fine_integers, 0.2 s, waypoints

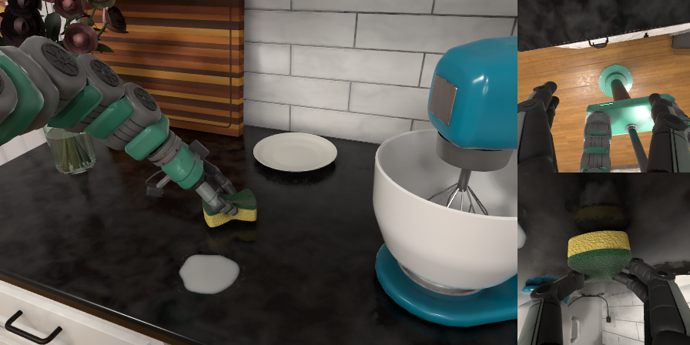R 786 -167 40, 37 -50 -79, 81 59 0, 29, tips 0 -23 143, 12 24 145, -12 21 145. L 421 114 296, 0 0 -100, -22 -97 0, 126, tips 0 75 145, 12 -74 147, -12 -74 147. Camera 248 -452 456, 80 33 -51, 37 -93 -3
78615,-16665,3971,11424,22462,-3910,2866,0,-2345,14330,1151,2370,14540,-1152,2091,14465,42127,11373,29605,31212,-3556,-12,12610,0,7515,14544,1152,-7410,14652,-1152,-7410,14652

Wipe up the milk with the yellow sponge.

76691,-15882,5471,10401,22869,-3556,1649,0,-2046,14330,1152,1870,14440,-1151,1791,14465,42125,11369,29608,31213,-3556,-2,12610,0,7516,14543,1152,-7410,14652,-1151,-7410,14652
